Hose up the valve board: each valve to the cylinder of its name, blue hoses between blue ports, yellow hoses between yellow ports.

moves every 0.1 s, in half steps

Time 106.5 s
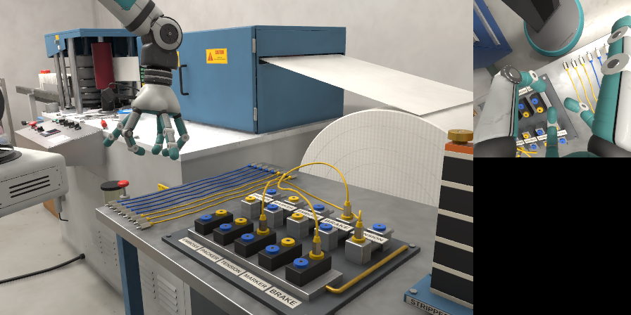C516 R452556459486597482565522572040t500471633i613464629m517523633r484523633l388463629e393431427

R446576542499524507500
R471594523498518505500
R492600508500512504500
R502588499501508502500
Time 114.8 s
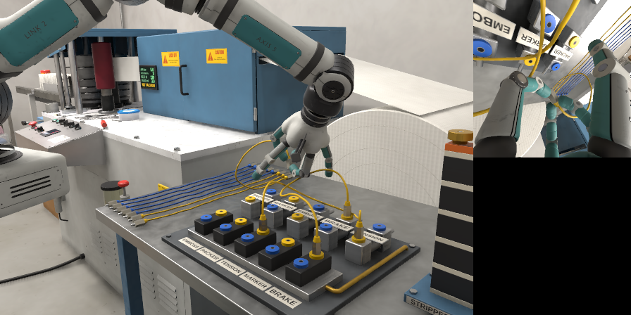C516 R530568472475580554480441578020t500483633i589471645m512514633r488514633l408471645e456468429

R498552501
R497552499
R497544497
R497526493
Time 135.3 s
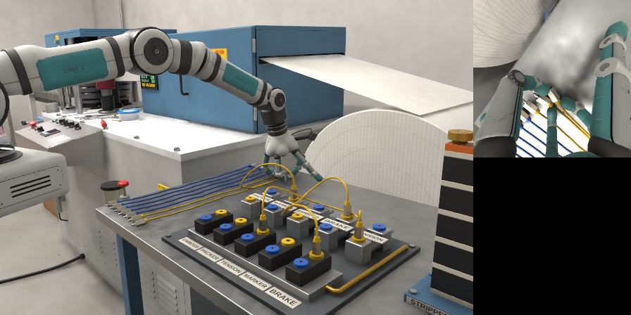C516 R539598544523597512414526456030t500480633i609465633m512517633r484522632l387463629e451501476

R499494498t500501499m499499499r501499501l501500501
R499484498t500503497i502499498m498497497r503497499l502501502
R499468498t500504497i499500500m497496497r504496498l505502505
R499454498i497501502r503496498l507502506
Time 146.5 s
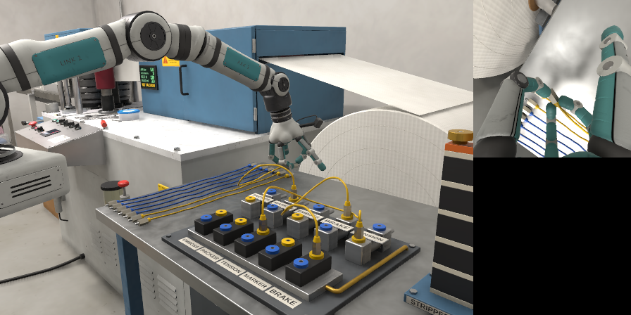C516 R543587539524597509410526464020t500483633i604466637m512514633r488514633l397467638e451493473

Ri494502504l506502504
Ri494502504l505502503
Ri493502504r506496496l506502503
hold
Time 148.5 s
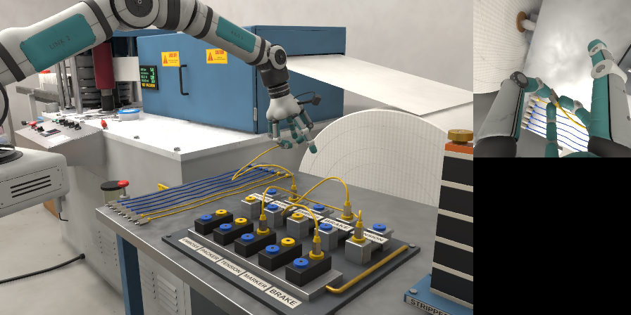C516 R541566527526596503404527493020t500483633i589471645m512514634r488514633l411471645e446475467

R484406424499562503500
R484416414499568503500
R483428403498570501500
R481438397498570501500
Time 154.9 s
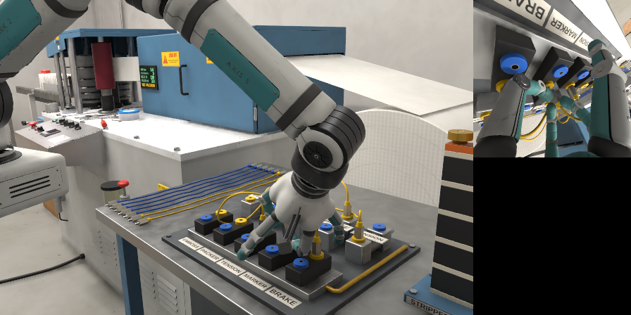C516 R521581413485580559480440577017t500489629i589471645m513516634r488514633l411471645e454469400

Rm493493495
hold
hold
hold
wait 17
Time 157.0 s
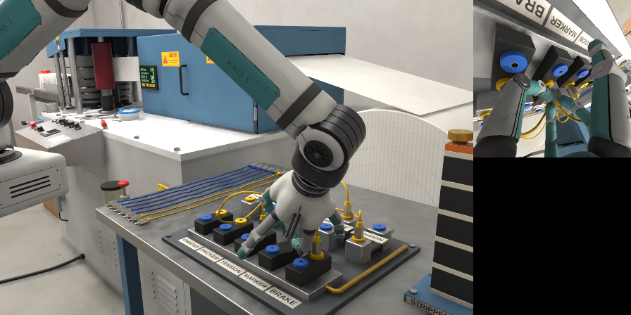C516 R521581413485580559480439577016t500489629i589471645m513515634r487513633l411471645e454468400

R498506496493500499500
R500506494486500497500t500503499i501500499m492492494r507494495l499499500
R500504496480500493500t500504497m491490492r508493493
R499502498473500492500i500500499
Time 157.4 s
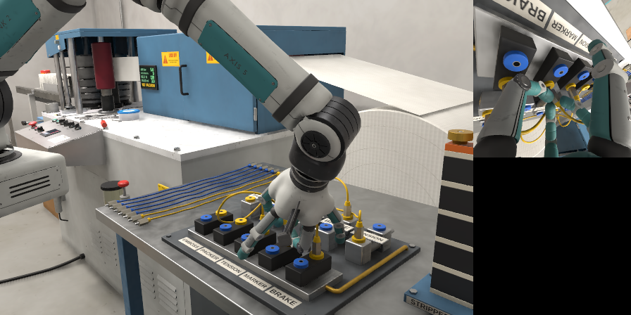C516 R521581413487585552479447582016t500491628i589471645m513516634r487513633l410471645e452465402

R499500503464500491500m491488492r509493493l501500500
R499500507459500491500t500501500m491490493
R500498506463500489500i500500501r508496496
R501496502468500492500
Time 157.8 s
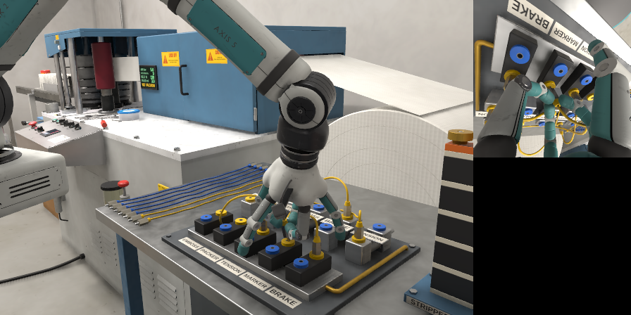C516 R521580413493596527476472593011t500492627i589471645m513511632r488509631l411471645e446457410

R500498500471500493500
R500498500474500494500t500502498i499500500
R500498500475500493500t500503498r508496495
R500498500478500494500m490494494
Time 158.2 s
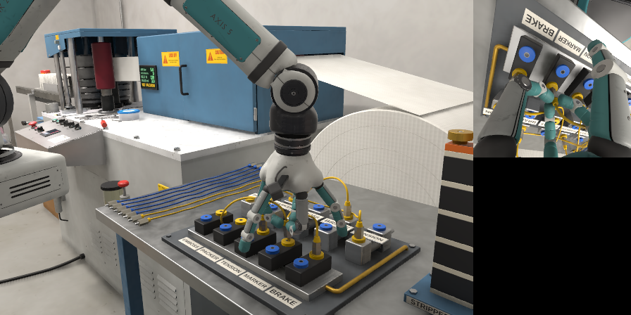C516 R522580412498600508475492597011t500491629i589471645m513510632r488508631l411471645e443454415

R498498501485500495500
hold
hold
hold
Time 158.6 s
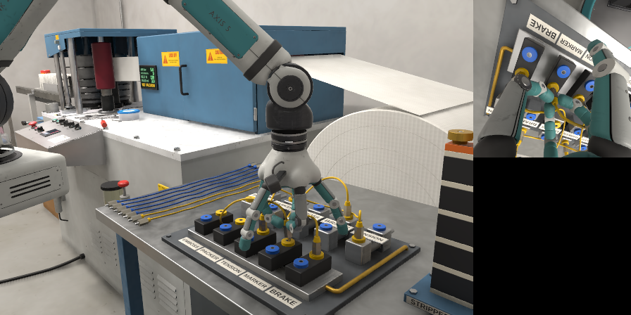C516 R522579412500600501475499597010t500490629i589471645m512510632r488508632l411471645e442453417

R498496501t500504497
R500496500507500506500
R499498498512500512500m490494494
R501500497515500515500
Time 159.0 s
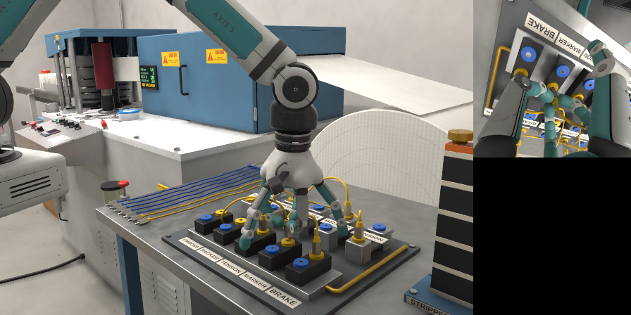C516 R522579412495600506476493597010t500491629i589471645m512510633r488508632l411471645e444454416

R500500500514500514500
R497504499509500507500
R498508501503500503500r509496494
R498510501t500504498
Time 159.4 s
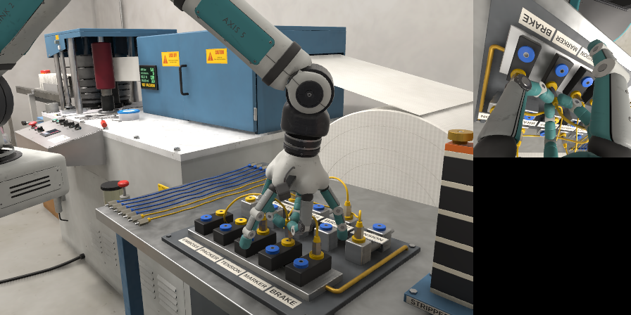C516 R522579412489599513476485596010t500491628i589471645m512510633r488509632l411471645e447457414

R497512499
R496514500
R496514500
R497514499
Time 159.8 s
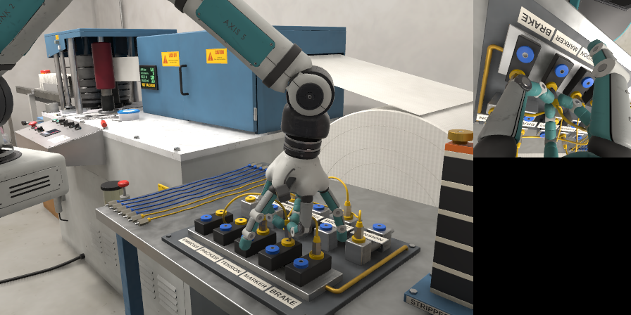C516 R522580412489598513476485596010t500491628i589471645m512510633r488510632l411471645e448458414

hold
hold
hold
hold
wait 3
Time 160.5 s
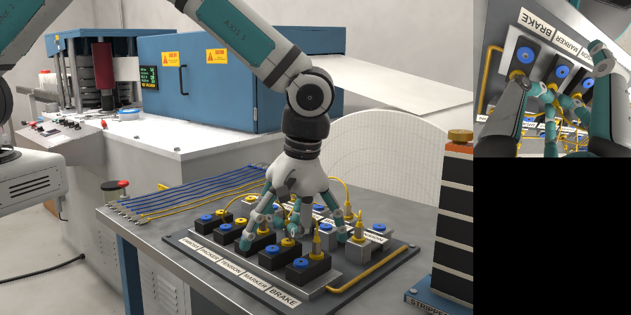C516 R522580412489598513476485596010t500491628i589471645m512510632r488510632l411471645e448458414

hold
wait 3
R498504501
R498498501
R498498501506500504500
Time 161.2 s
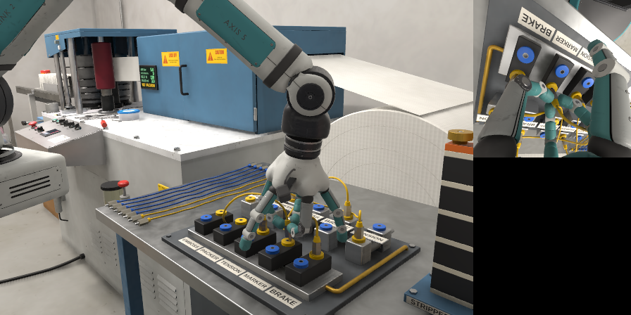C516 R522580412488598513476485596010t500491629i589471645m512510633r489510632l411471645e448458414

R497500499513500510500
R499502498516500513500m491494494r508495495l500500501
R497502499515500511500r509494494
R496506500509500507500
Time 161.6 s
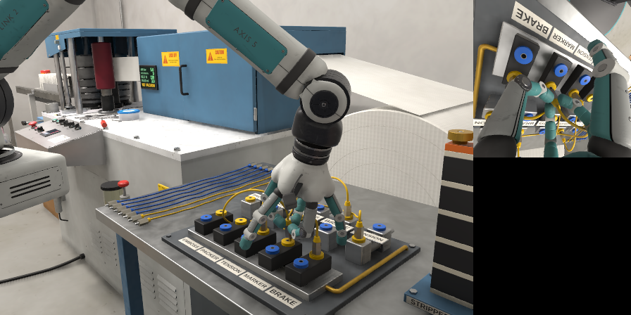C516 R522580412481595523478473594010t500491629i589471645m512510633r488510633l410471645e451462411

R496510502m490493493
R496512502
R496514502
R496516500
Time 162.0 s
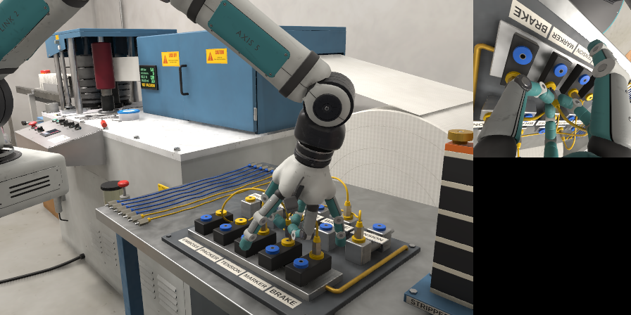C516 R522580412480595525478471593010t500491628i589471645m512510633r489510633l411471646e452463410

R496518500
hold
hold
R496516502
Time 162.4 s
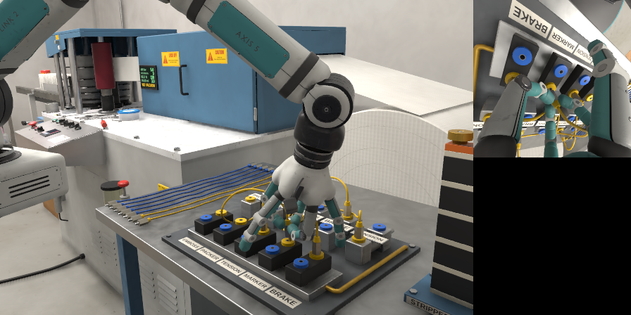C516 R522581412480595525478471593010t500492627i589471645m512511632r488510633l411471646e452463410

hold
hold
R498506501
R498498501
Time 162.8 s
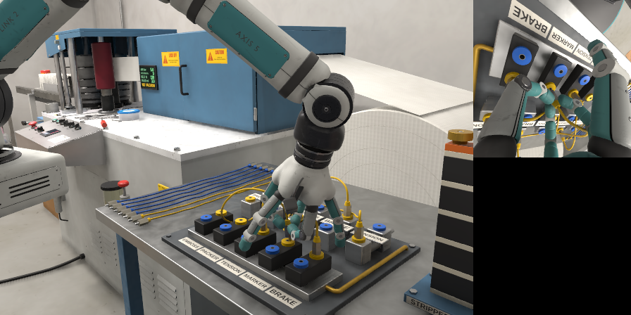C516 R522580412480595525478471593010t500492627i589471645m512511632r488510633l411471646e452463410

R498494501
R498494501
R494494500499500498500
R492496501
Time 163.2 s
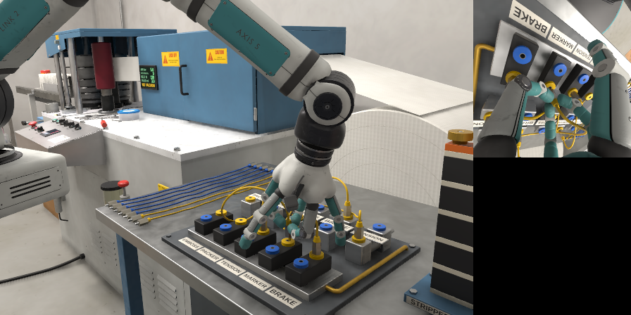C516 R521580412480595525478471593010t500491629i589471645m511510633r488509634l411471646e451462411

hold
hold
hold
hold
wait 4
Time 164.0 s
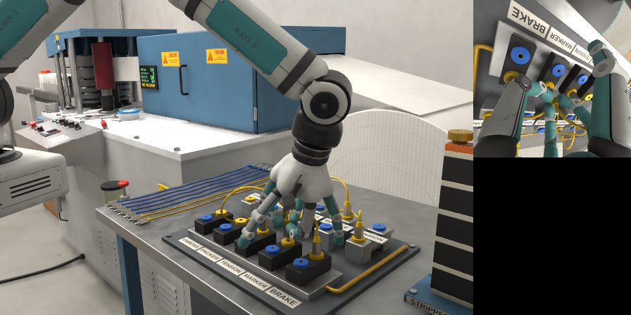C516 R521580412480595524478471593010t500491630i589471645m511509633r488509634l411471646e451462411

hold
hold
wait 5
R497502499505500502500
R499508498509500505500
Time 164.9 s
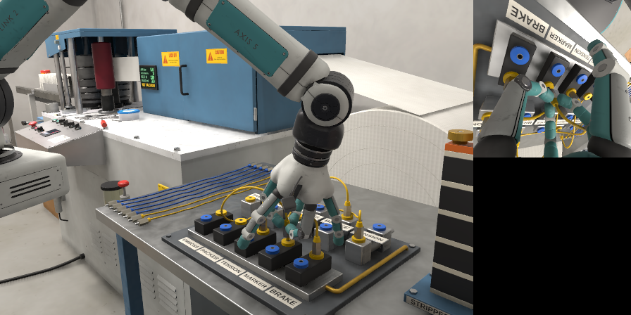C516 R521580412479594527479469593010t500491630i589471645m511509633r488509634l411471646e451462410

R501508497
R500508500
R496508502
R496510502
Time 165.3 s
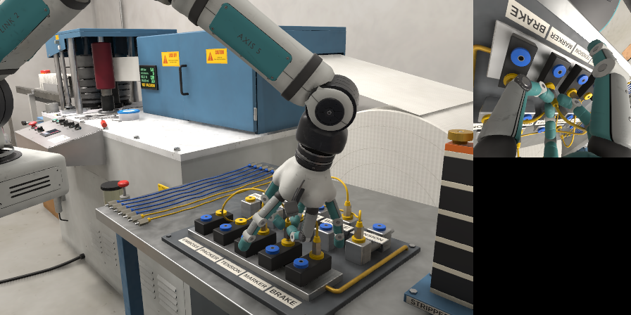C516 R521580412478593528479467592010t500491629i589471645m511509633r488510633l411471646e452464409

hold
R496510502
hold
hold
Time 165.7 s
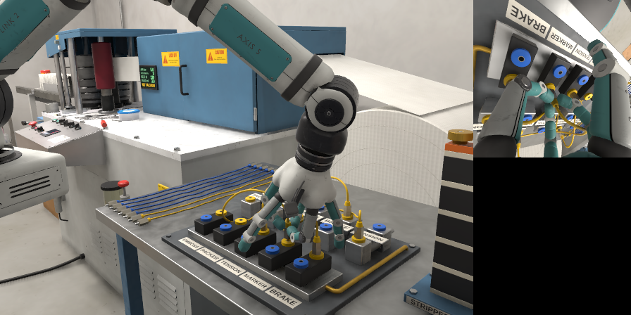C516 R521581412478593528479467592010t500491629i589471645m512510633r488510633l411471646e453464409

R498506501
R498504501
hold
R498504501
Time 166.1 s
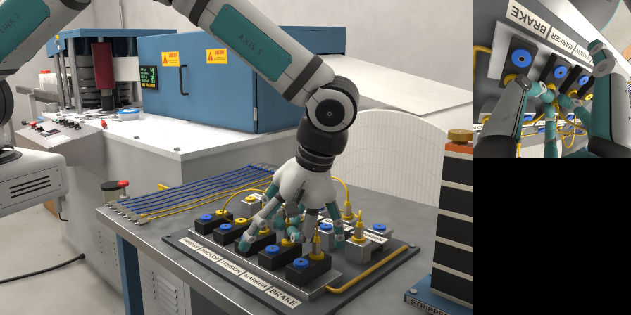C516 R521581412478593528479467592010t500491629i589471645m512509633r488510633l411471646e453464409

R498508501
R498510501
R496510502
R496510502
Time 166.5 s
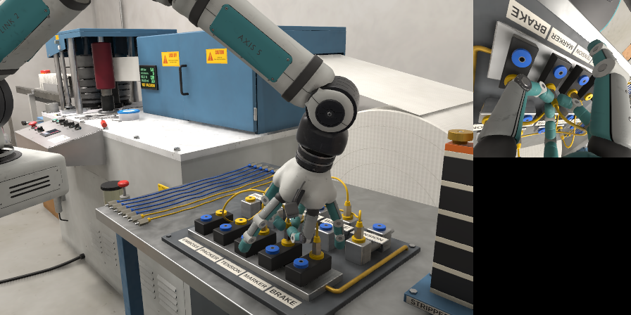C516 R521581412478593528479467592010t500491629i589471645m512509633r488510633l411471646e453465409

hold
hold
R498514501
R498516501
R497512503
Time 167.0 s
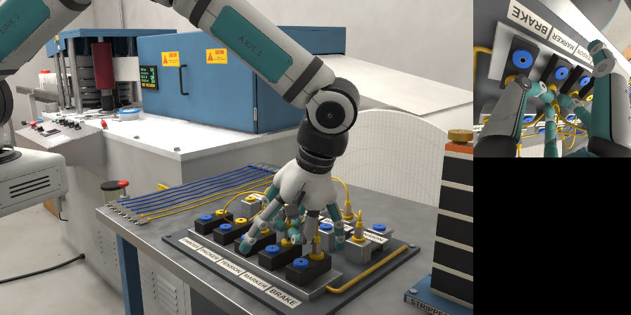C516 R522582412478593528479467592010t500491629i589471645m512509632r488510633l411471646e453465409

hold
R495504504
R495502504
hold
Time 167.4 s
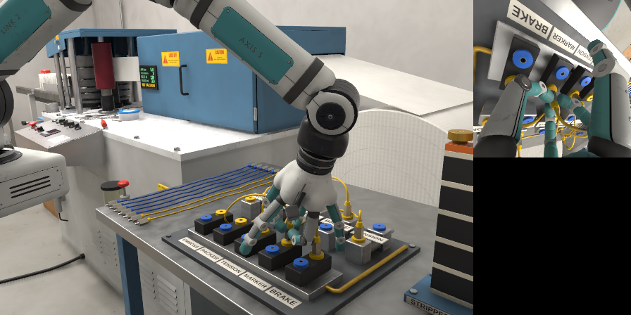C516 R522582412478593528479467592010t500491629i589471645m512509632r488510633l411471646e453465409

R495500504
R495498504
R494496502t500505497m492493494r509493493l499500499
R495496504t500502499i507498497m494496496r507496495l494498496
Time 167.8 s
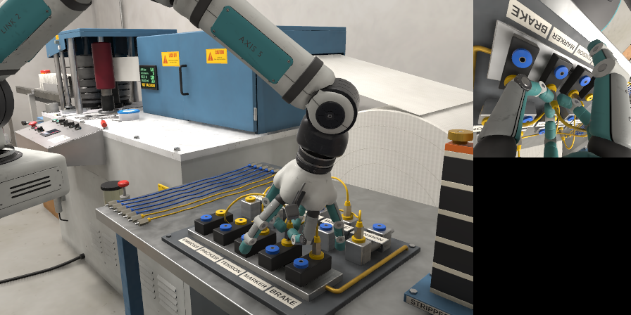C516 R522582412478593528479467592010t500490630i589471645m511509633r488509633l411471645e453465409

Rt500496501i516495491m497501498r503501497l487496492
R495498504t500492503i519494489m500505499r501504499l483495489
R496498506497500497500t500492503i515495489r500505499l483495488
R498494505490502491500i511496491m500506500r501505500l487496490
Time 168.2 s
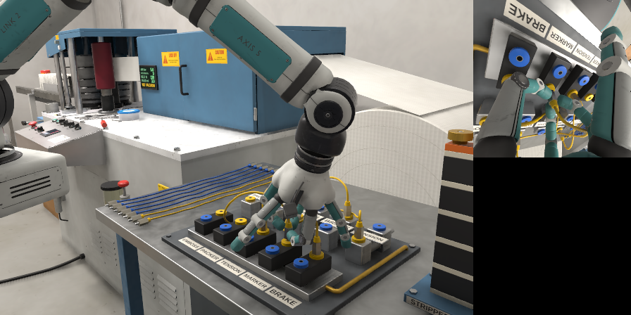C516 R521582413478594527479469593017t500484632i606466635m511512632r489512632l399466638e452464410

R500490504480502484500m499505500r501504500
R501490502474502480500m499502500r501502500l488498491
R499492503474502480500r500500501l494499495
R496492502474502480500i501500499m500499500r500499500l498500499
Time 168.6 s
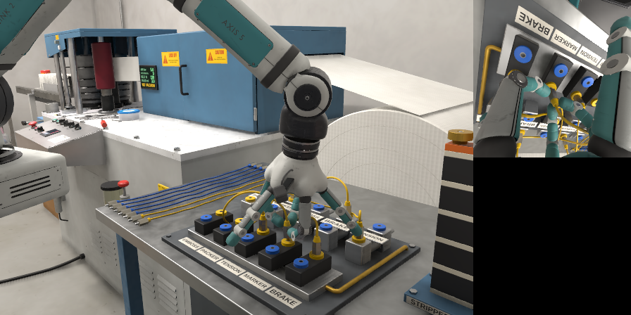C516 R521580413491599511478487597021t500482633i612463630m511516632r490516632l386463628e446456415

R496490502477500481500
R498492501485500489500l501500501
R498498501494500496500
hold
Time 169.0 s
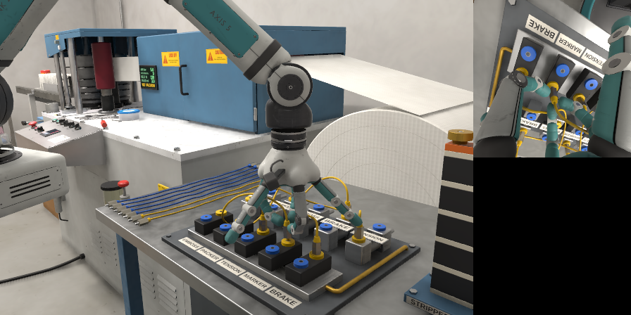C516 R521579413500600499478501597020t500482633i613463629m511515632r490515632l387464629e442452418

hold
hold
R495496504
R494496507t500502500m500499501r501499500
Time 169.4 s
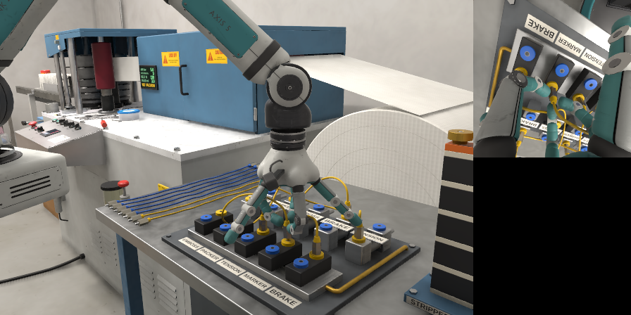C516 R521579413500600500477500597020t500482633i613463629m511515632r490515632l387463629e442452418

R495496504502500499500t500505500m498496501r503496500
Rt500505500
Rt500505500m497496500r503496500
Rt500505500m496496499r503496500
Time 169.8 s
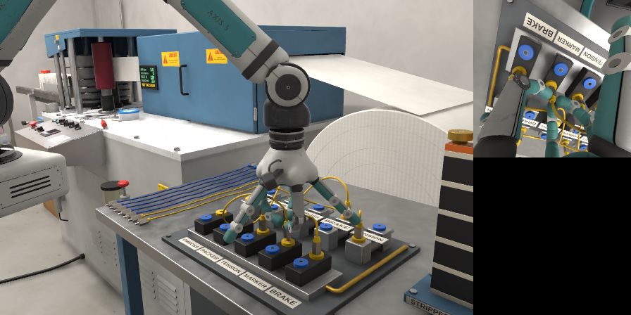C516 R521579414500600500477500597011t500487633i613463629m508511633r492511633l387463629e442452418

Rt500505500m496496500r503496500
Rt500500499m497496500r500500499
Rt500508494i498501502m495494494r504493494l501500501
Rt500515488i494502505m491488489r509488489l504501504
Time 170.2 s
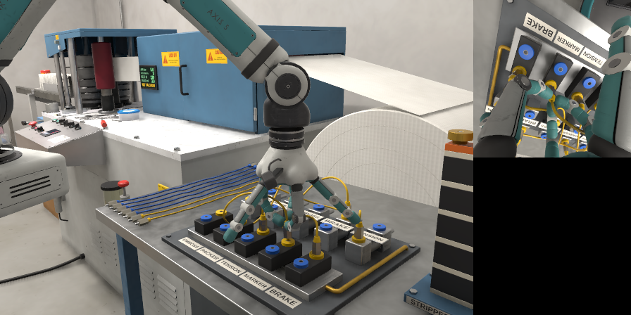C516 R521579414500600500477500597009t500488633i612464630m507510634r492511633l387463629e442452418

Rt500520483m489485484r512484485l507502506
Ri494502505l507503506
Ri494502505m489484483r512483484l506502505
Ri494502505l506502505
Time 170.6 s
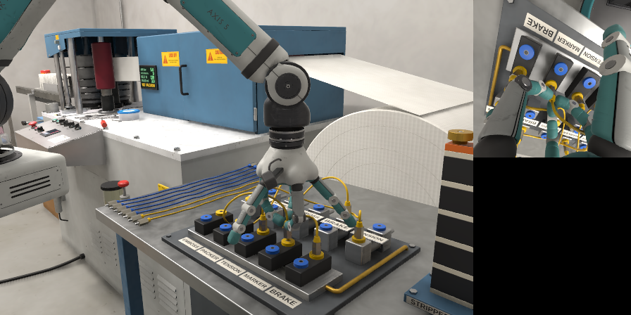C516 R521579413500600500477500597009t500489633i605466636m507510634r492511634l395466636e442452418

Ri494502504l506502505
Ri494502504l506502504
Rt500521479i493502504m488482480r513481481l503501502
R498502496503500501500t500524475i493502504m486479476r515479477
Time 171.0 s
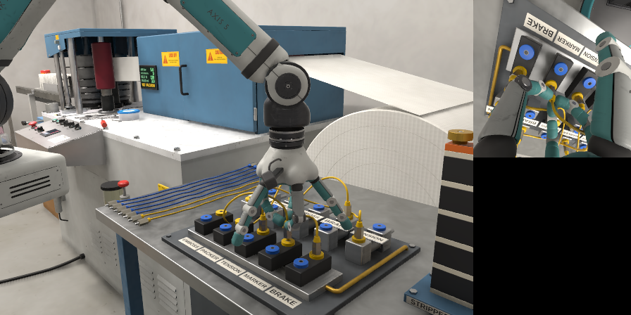C516 R521579413500600501477499597009t500489633i598468641m507511634r492511634l401468640e442452418

R500502494507500501500t500525474i493502504m486479475r515478476l503501502
R500504494i493502504
R498508496
R496512500
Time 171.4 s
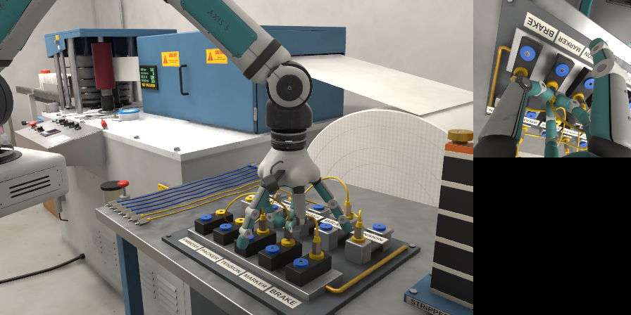C516 R521579413500600504478497597009t500489633i590471645m509510634r490510635l403469642e442452417

R496516500
R496522500
R495526498
R493526499m482479474r518479474
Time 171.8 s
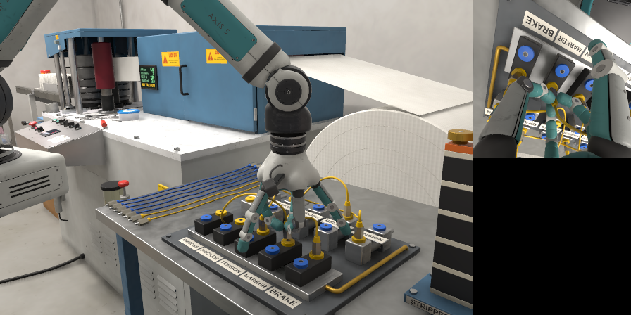C516 R521581413500600504477496597006t500497626i590471645m512506633r488511636l404469642e443453417

R495522498499500503500t500519481
R495514498t500507498m483490484r520480474
Rt500499510m486493489r513491488
Rt500499510r513490488
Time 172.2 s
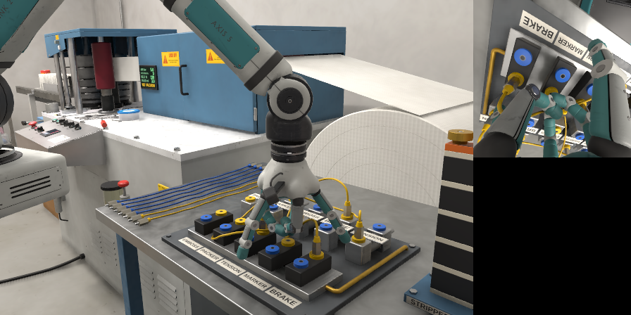C516 R521584413499600503478497597000t500511615i590471645m507497627r495499628l404469642e444454417

Rt500501505m485491486r514489485
Rt500503502m483490485r515488483
Rt500504500m483489484r515487482
Rm482489484r516487482
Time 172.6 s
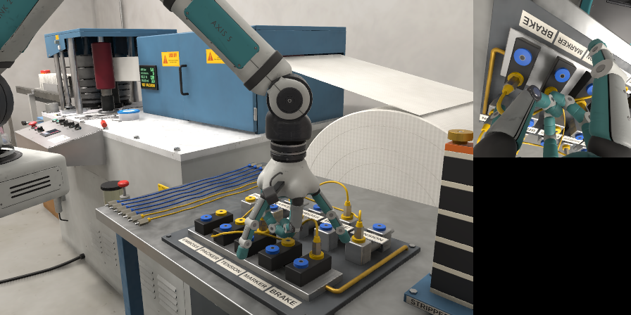C516 R521584413499600503478497597001t500512618i590471645m506496629r496497630l404469642e444454417

Rt500504498m482488483r516486481
Rt500488511i497501501m492502501r506501500l502501501
Rt500486513i495502502m495505503r503504502l504501502
Rt500484513i504499498m497508504r501506503l498499498
